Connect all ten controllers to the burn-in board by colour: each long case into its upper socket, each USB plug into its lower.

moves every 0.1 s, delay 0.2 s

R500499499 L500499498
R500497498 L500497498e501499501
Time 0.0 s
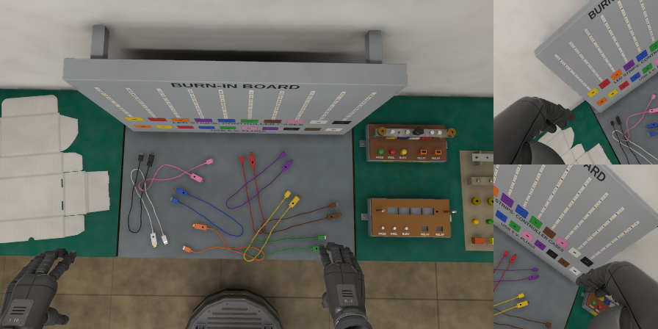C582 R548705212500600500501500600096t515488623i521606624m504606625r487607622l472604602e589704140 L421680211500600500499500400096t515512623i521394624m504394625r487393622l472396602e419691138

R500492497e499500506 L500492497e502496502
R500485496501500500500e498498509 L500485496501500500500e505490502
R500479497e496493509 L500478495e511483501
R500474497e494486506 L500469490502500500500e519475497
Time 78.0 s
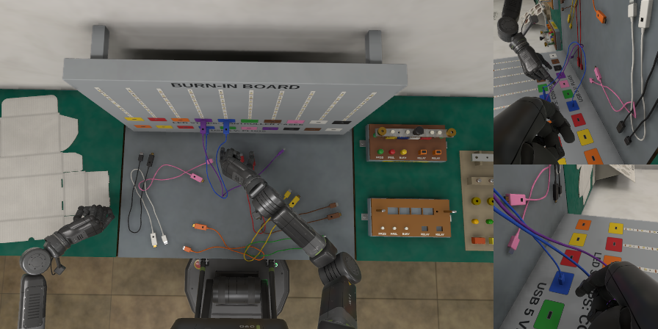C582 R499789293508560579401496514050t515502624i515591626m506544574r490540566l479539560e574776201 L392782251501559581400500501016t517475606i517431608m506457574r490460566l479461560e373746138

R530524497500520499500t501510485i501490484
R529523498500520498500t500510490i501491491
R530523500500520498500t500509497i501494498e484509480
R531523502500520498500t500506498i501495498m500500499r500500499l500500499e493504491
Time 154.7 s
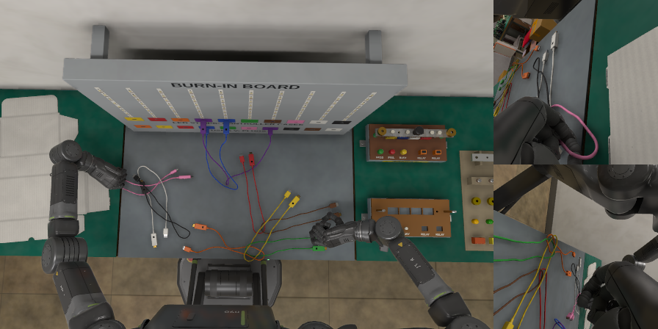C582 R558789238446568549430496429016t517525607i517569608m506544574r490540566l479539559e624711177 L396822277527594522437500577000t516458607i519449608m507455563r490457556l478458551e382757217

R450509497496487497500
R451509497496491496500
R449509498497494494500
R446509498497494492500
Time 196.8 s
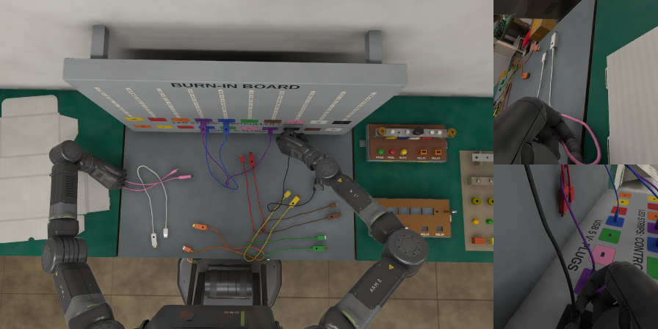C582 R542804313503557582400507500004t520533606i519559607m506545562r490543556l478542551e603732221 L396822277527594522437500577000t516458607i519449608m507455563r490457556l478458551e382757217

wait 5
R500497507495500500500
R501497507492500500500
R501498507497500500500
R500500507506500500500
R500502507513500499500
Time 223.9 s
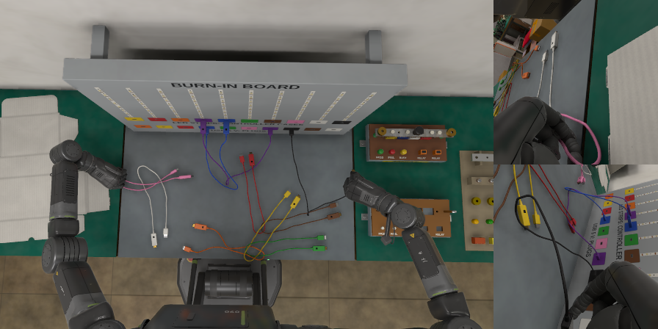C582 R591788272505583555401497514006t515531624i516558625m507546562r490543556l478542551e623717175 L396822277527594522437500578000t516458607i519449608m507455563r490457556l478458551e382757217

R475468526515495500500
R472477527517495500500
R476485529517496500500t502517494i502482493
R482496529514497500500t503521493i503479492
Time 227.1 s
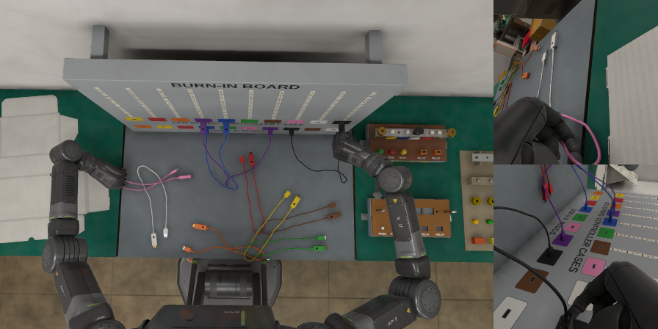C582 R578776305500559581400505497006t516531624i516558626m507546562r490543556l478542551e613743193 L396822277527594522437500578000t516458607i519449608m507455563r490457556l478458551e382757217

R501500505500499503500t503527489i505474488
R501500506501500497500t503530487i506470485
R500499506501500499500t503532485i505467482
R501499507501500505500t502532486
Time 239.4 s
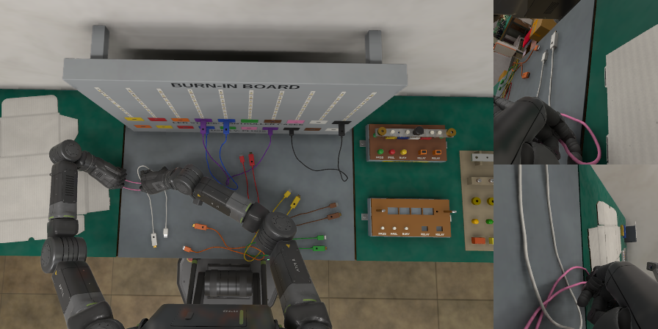C582 R425816278465579551418500443017t517525606i517569607m506544574r490540566l478539560e526762231 L396822277527594522437500577000t516458607i519449608m507455563r490457556l478458551e382757216

R501499499
hold
hold
hold
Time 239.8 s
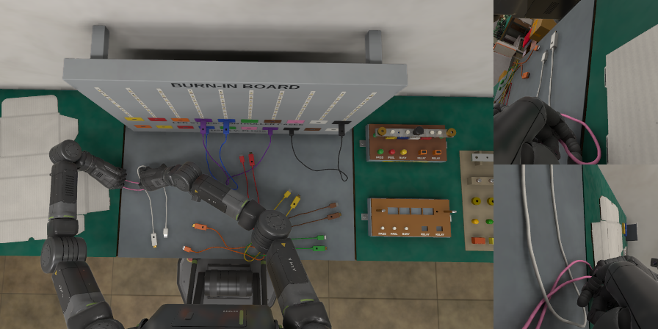C582 R424818280465579551418500443017t517525606i517569607m506544574r490540566l478539560e523760232 L396822277527594521437500577000t516458607i519449608m507455563r490457556l478458551e382757216

hold
R502498499
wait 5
R500503499t500502500i500498500
R500507498t500505500i500496500e495499500
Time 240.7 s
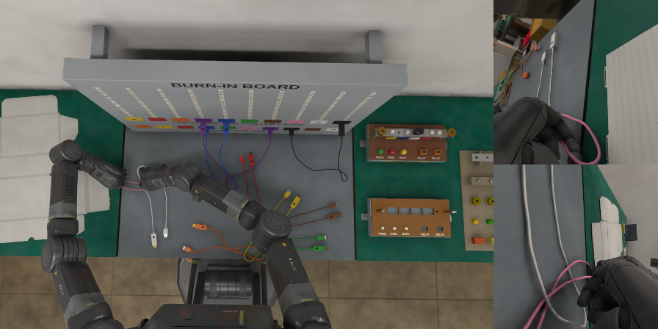C582 R424817280465579551417500444017t517525606i517569607m506544574r490540566l478539560e523760232 L396822277527594522437500578000t516458607i519449608m507455563r490457556l478458551e382757216

R500510498e494498500
R501509499i500496500e494498500
R501508499i500496500e494498499
R501507498t500501500i500496500e495499500
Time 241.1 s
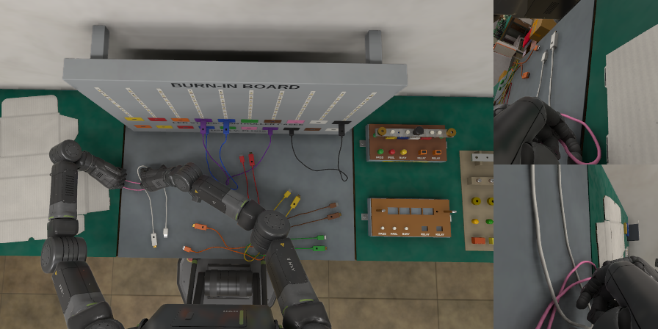C582 R424821280465579551417500444011t517529606i517566607m506544574r490540566l478539560e522760232 L396822277527594521437500578000t516458607i519449608m507455563r490457556l478458551e382757216

Rt500502500
Ri500498500
Rt501508497i501492497m500500497r500500497l501500498
Rt502514493i503486493
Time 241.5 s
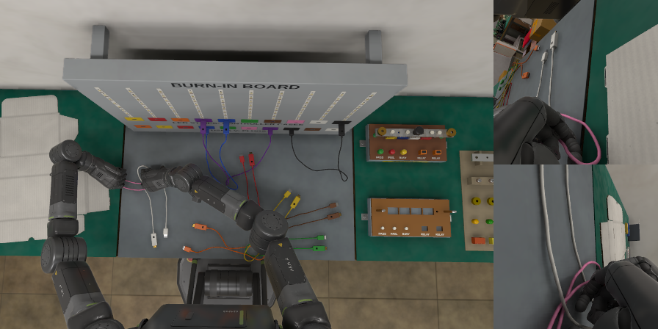C582 R423823280465578551418500443007t517531606i518562607m506544574r490540566l478539560e521759232 L396822277527594522437500578000t516458607i519449608m507455563r490457556l478458551e382757216

Rt502513494i502487494m500500497r500500497l501500497
R502500500t501507497i501493498m500500497r500500497
R501499500500500500500t501505499i501496500m500500497r500500497l501500497
Ri501495499m500500497r500500497
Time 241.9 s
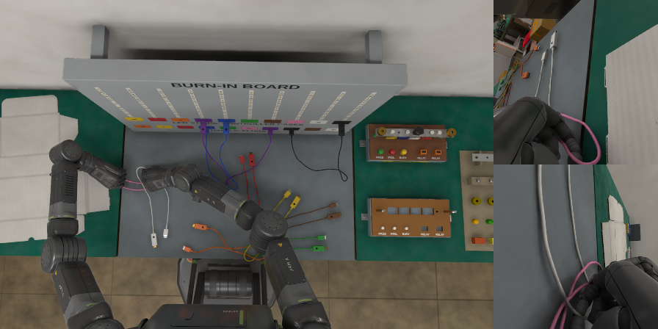C582 R424823280465579551418500443000t518540602i520553603m507544570r490540563l479539557e521759232 L396822277527594522437500577000t516458607i519449608m507455563r490457556l478458551e382757216

R501496500t501507498i501493499m500500497r500500497l500500498
R501492500i501492498m500500497r500500497l500500498e504494506
R501487500t501508496m500500497l500500498e507490511
R501485499t500506498i499495498m500500497r499501498l500501498e507490510
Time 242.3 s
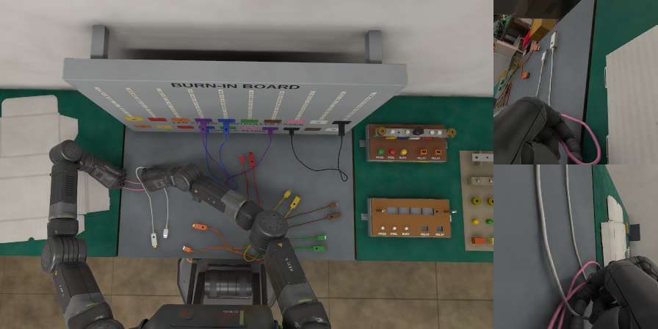C582 R424822280465579551418500443000t518540604i521552605m507544567r491540559l479539554e521759232 L396822277527594522437500577000t516458607i519449608m507455563r490457556l478458551e382757216

R501489498t500503499i498497499
Rm500501498l500501499
Rt500504499r500501499l500501499
hold
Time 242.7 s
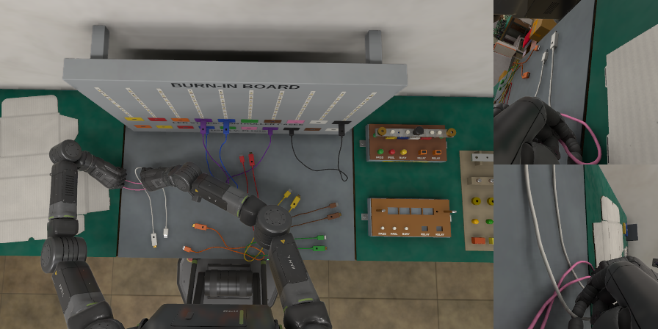C582 R424818280465579551417500444000t518539605i520552606m507544564r490541557l479540552e524756235 L396822277527594522437500578000t516458607i519449608m507455563r490457556l478458551e382757216

Rr500502499l500501499
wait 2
R502492498t501506497i501495497 Lt504484490i504515489
R504485497t501507497i501494497 Lt504481487i504518486
R506478496t501507496 Lt504481486
R507475495i501493496 L501497499
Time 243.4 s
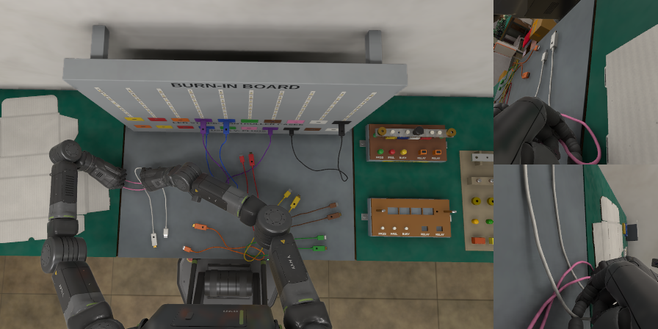C582 R424818280465579551418500443000t518540606i520552607m507545563r490543556l478542551e524756236 L396822277527594521437500577000t516458607i519449608m507455563r490457556l478458551e382757216

R506472496t501507496 L499490498
R506473496 L496482498
R505476496 L493473497500499500500
R505481496i501493497 L493466497500498500500
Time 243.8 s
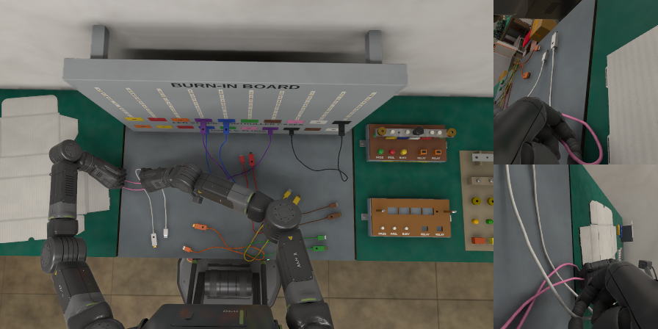C582 R426809279465579551417500444000t518540605i519552607m507545563r490543556l478542551e531752240 L396821277527594521437500578000t516458607i519449608m507455563r490457556l478458551e382757216

R503488497 L493459496500497500500e480485491
L493454496500496500500e475477490
R501498499 L494448496500494500500e473474489
Rt501508496 L496444496500492500500e474473489
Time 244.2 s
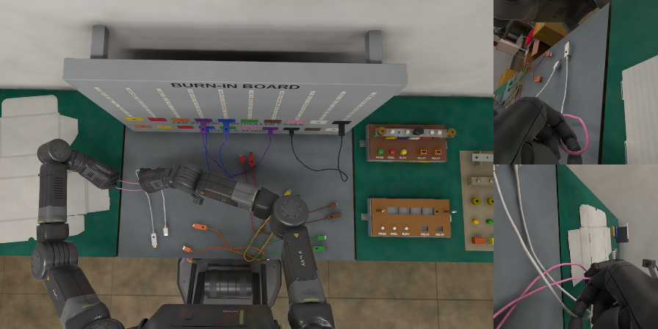C582 R427802278465579551418500443000t518540606i519552607m507545562r490543556l478542551e534749242 L393809277526594522435500576000t516458607i519449608m507455563r490457556l478458551e376753213

L498442496500491500500e477473489
L500441496500490500500e481475490
L501440496500490499500e485479491
L502441496500490499500e488481493
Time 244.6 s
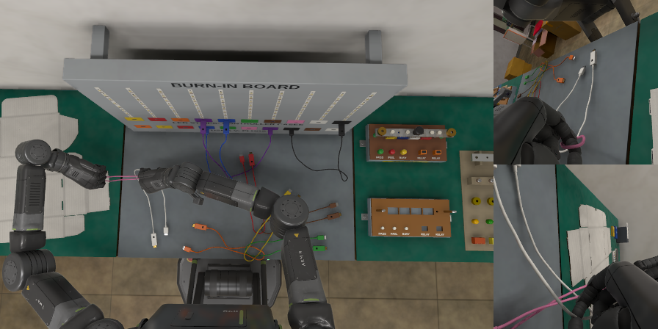C582 R427801277465579551418500443000t518540606i519552607m507545562r490543556l478542551e534749242 L390788275523594525428500569000t516458607i519449608m507455563r490457556l478458551e366743208

L503443496500490499500
L504444496500491500500e490478497
L505448496499493500500e491476499
L505453496500494500500
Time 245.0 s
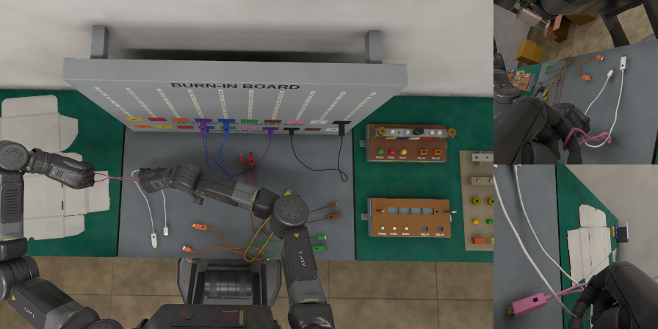C582 R427801278465579551418500443000t518540606i519552607m507545562r490543556l478542551e534749242 L390766274520594528419500559000t516458607i519449608m507455563r490457556l478458551e360735205

L505462497500496499500
L504471497500497500500
L503482498
hold
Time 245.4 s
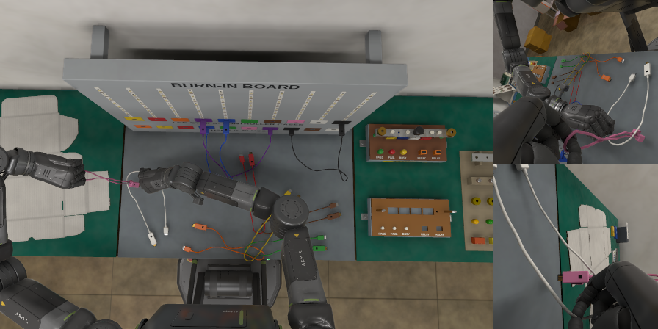C582 R427801277465579551418500443000t518540606i519552607m507545562r490543556l478542551e534749242 L392748273518594529414500552000t516458607i519449608m507455563r490457556l478458551e358727205

hold
hold
hold
hold
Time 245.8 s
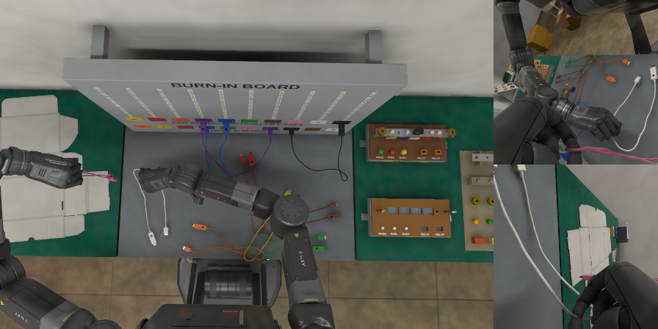C582 R427801278465579551418500443000t518540606i519552607m507545562r490543556l478542551e534749242 L392743273517594529414500551000t516458607i519449608m507455563r490457556l478458551e358726205

L503498498
L504498497
hold
hold
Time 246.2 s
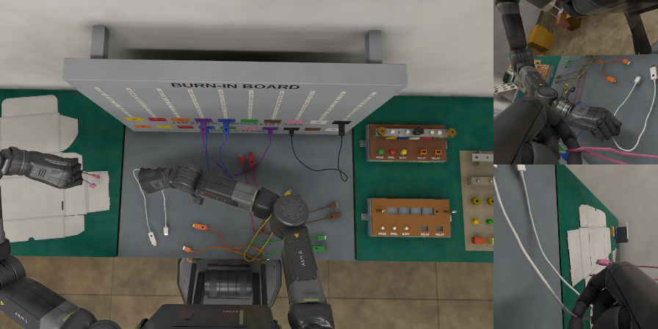C582 R427801278465579551418500443000t518540606i519552607m507545562r490543556l478542551e534749242 L392743273517594529414500551000t516458607i519449608m507455563r490457556l478458551e358726205

L501498499
hold
hold
hold
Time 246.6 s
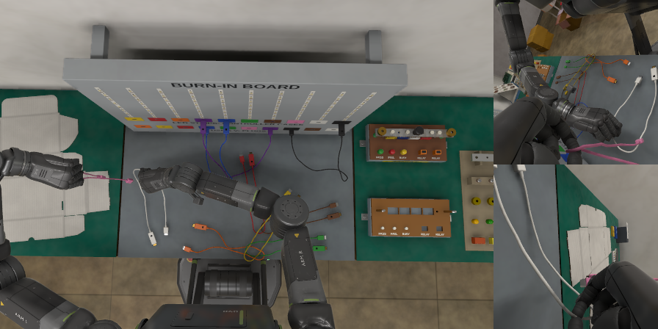C582 R427801278465579551418500443000t518540606i519552607m507545562r490543556l478542551e534749242 L393743273517594529414500551000t516458607i519449608m507455563r490457556l478458551e358726205

hold
hold
hold
hold
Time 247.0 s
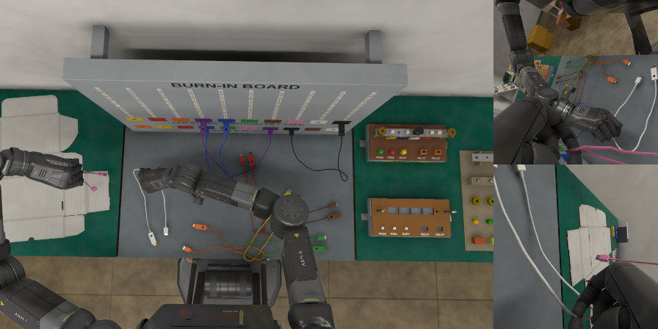C582 R427801278465579551418500443000t518540606i519552607m507545562r490543556l478542551e534749242 L393743273517594529414500551000t516458607i519449608m507455563r490457556l478458551e358726205

hold
hold
hold
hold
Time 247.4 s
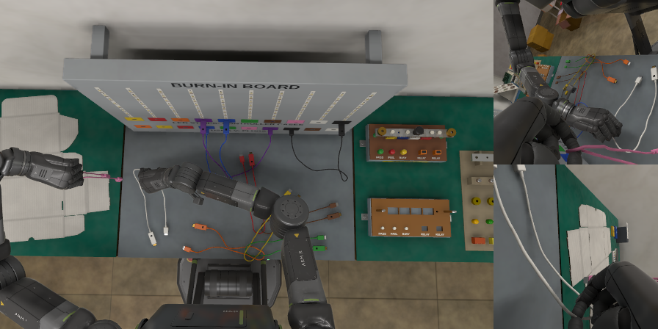C582 R427801278465579551418500443000t518540606i519552607m507545562r490543556l478542551e534749242 L393743273517594529414500551000t516458607i519449608m507455563r490457556l478458551e358726205

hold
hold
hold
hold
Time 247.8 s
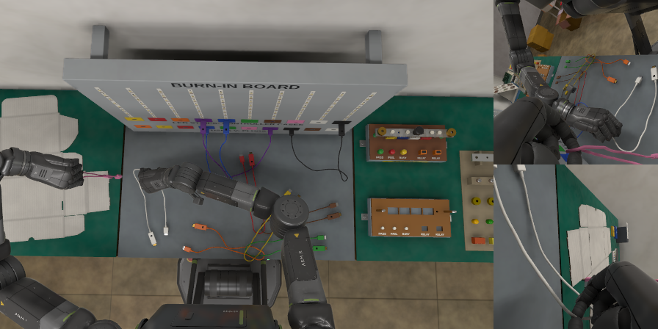C582 R427801278465579551418500443000t518540606i519552607m507545562r490543556l478542551e534749242 L393743273517594529414500551000t516458607i519449608m507455563r490457556l478458551e358726205

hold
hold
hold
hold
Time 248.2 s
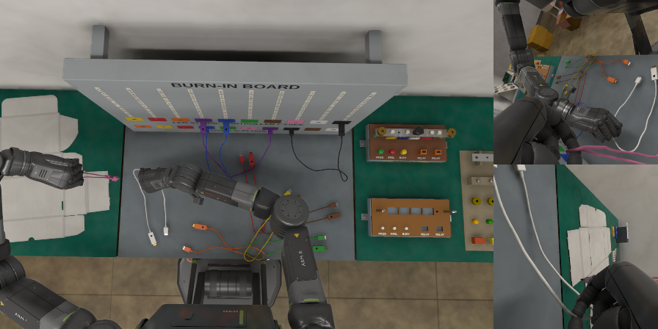C582 R427801278465579551418500443000t518540606i519552607m507545562r490543556l478542551e534749242 L393743273517594529414500551000t516458607i519449608m507455563r490457556l478458551e358726205

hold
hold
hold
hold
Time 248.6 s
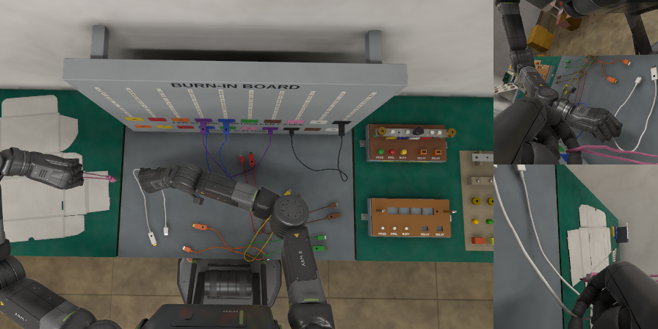C582 R427801278465579551418500443000t518540606i519552607m507545562r490543556l478542551e534749242 L393743273517594529414500551000t516458607i519449608m507455563r490457556l478458551e358726205

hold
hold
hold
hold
